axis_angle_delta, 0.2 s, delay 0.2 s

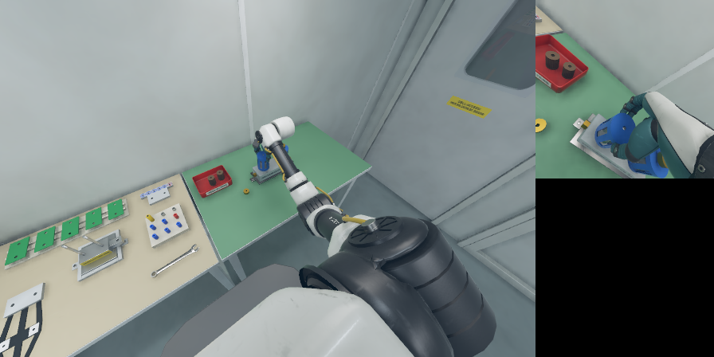R 573 -372 134, 0 -2 -100, 100 7 0, 52, tips 14 12 125, 24 79 125, 6 79 126, -11 43 56, -22 42 51. Base. Head -34 50. Camera 56 -48 701, 53 -36 -77, -56 -83 0

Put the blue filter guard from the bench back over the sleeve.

position: -0.1 0.1 -0.9; gripper: 3.7; thumb: 0.1 2.1 -0.3; index: -0.1 -1.0 -0.1; middle: 0.0 -1.1 -0.2; ring: 0.0 0.0 0.0; little: 0.1 -0.1 0.1
base: 0.0 0.0 0.0
